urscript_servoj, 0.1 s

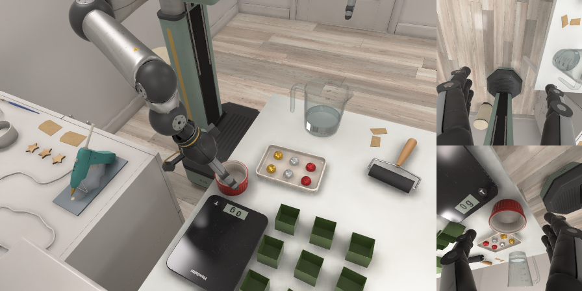R joints 67 91 -74 75 -77 23 -74, 407 -625 92, 19 32 -93, -86 51 0, 119, tips 0 -70 145, 23 68 147, 0 67 147, -23 68 147. L joints 129 -3 -123 78 -64 45 -100, 558 -34 268, 0 0 -100, 0 -100 0, 126, tips 0 76 145, 23 -74 147, 0 -74 147, -23 -74 147. Torso joints 663. Camera 728 -1037 720, -42 55 -73, 86 50 -12
servoj([1.1758, 1.5961, -1.2942, 1.3131, -1.3484, 0.4057, -1.2894]) # right
rq_move(14) # right
set_thumb([0.000, -0.070, 0.145]) # right
set_index([0.023, 0.068, 0.147]) # right
set_middle([0.000, 0.067, 0.147]) # right
set_ring([-0.023, 0.068, 0.147]) # right
servoj([2.2505, -0.0601, -2.1482, 1.3563, -1.1111, 0.7893, -1.7419]) # left
rq_move(0) # left
set_thumb([0.000, 0.076, 0.145]) # left
set_index([0.023, -0.074, 0.147]) # left
set_middle([0.000, -0.074, 0.147]) # left
set_ring([-0.023, -0.074, 0.147]) # left
set_torso([0.663])

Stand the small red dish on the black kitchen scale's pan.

servoj([1.1207, 1.5770, -1.3359, 1.3375, -1.2320, 0.4129, -1.2377]) # right
rq_move(37) # right
set_thumb([0.000, -0.062, 0.145]) # right
set_index([0.023, 0.061, 0.147]) # right
set_middle([0.000, 0.061, 0.147]) # right
set_ring([-0.023, 0.062, 0.147]) # right
servoj([2.2504, -0.0605, -2.1486, 1.3555, -1.1111, 0.7897, -1.7423]) # left
